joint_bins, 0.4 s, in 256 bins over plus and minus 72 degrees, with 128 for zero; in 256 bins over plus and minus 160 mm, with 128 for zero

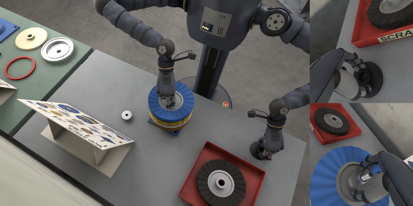R joints 103 36 -105 122 61 -59 73, 477 -30 171, -3 7 -100, 90 43 0, 42, tips 15 18 125, 23 75 125, 6 75 126, -10 43 56, -22 42 51. L joints 40 83 -67 122 31 -61 84, 440 407 21, -1 0 -100, -90 -44 1, 38, tips 15 -20 124, 23 -72 125, 6 -73 125, -10 -40 66, -22 -39 60. Torso joints 668. Base. Camera 948 176 994, -44 -27 -86, -48 88 -3

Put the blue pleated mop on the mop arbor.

128 128 128 128 128 128 128 163 128 121 128 129 135 128 128 135 128 128 127 132 128 127 131 128 128 128 128 128 128 128 52 129 111 123 127 135 126 128 136 125 128 128 126 129 128 127 128 128 128 128
